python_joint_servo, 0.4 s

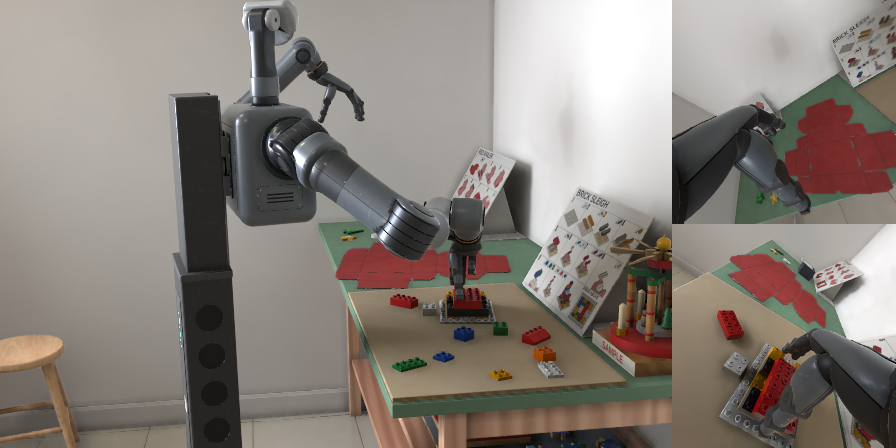R joints 31 58 -54 121 63 -50 -7, 477 -82 81, -1 0 -100, 39 92 0, 96, tips 16 -13 122, 29 105 124, 6 107 124, -13 42 60. L joints -28 73 70 126 93 -97 15, 363 487 447, 0 0 -100, -100 0 0, 96, tips 17 13 122, 29 -106 123, 6 -107 125, -18 -107 121. Torso joints 681. Base. Camera -284 -1769 629, 26 94 -21, 96 -27 -3
right.servo_j([0.545, 1.017, -0.935, 2.109, 1.098, -0.877, -0.120])
right.gripper.move(0.096)
right.move_thumb(0.016, -0.013, 0.122)
right.move_index(0.029, 0.105, 0.124)
right.move_middle(0.006, 0.107, 0.124)
right.move_ring(-0.013, 0.042, 0.060)
left.servo_j([-0.493, 1.269, 1.224, 2.194, 1.623, -1.684, 0.263])
left.gripper.move(0.096)
left.move_thumb(0.017, 0.013, 0.122)
left.move_index(0.029, -0.106, 0.123)
left.move_middle(0.006, -0.107, 0.125)
left.move_ring(-0.018, -0.107, 0.121)
torso.move(0.681)
base.move(0.000, 0.000, 0.000)

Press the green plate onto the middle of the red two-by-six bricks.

right.servo_j([0.549, 1.023, -0.929, 2.118, 1.105, -0.884, -0.115])
right.move_index(0.029, 0.106, 0.123)
right.move_middle(0.006, 0.108, 0.124)
right.move_ring(-0.013, 0.040, 0.066)
